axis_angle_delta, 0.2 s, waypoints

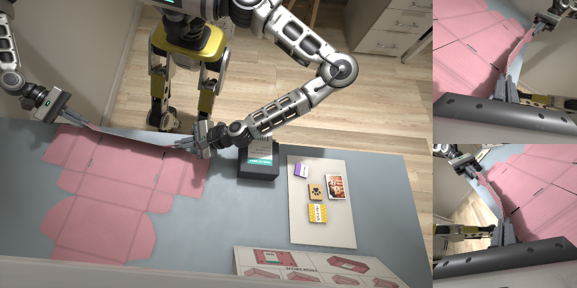R 420 -179 874, 5 85 -52, 91 -25 -32, 2. L 393 136 874, 21 -83 -52, -85 -41 32, 2. Base. Camera 657 304 1586, -39 -7 -92, -30 95 5

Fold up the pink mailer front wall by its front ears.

right position: 0.2 0.4 0.1; rotation: -0.42 0.68 -0.59 11.8; gripper: 0.0
left position: 0.1 -0.4 0.2; rotation: 0.29 0.75 0.59 11.8; gripper: 0.0
base: 0.0 0.0 0.0
